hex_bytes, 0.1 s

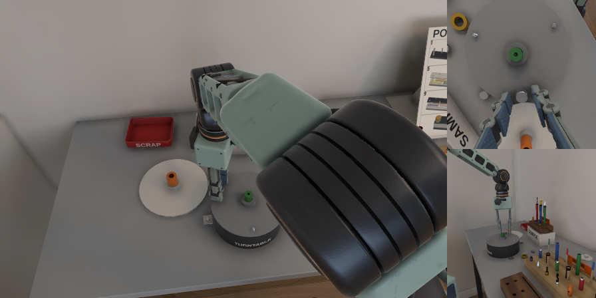R -20 606 416, 0 100 1, -25 1 -97, 36. Base. Camera 695, -1 76 65, 100 2 0

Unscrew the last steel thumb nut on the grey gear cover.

7F9808802800800800FFF800800800
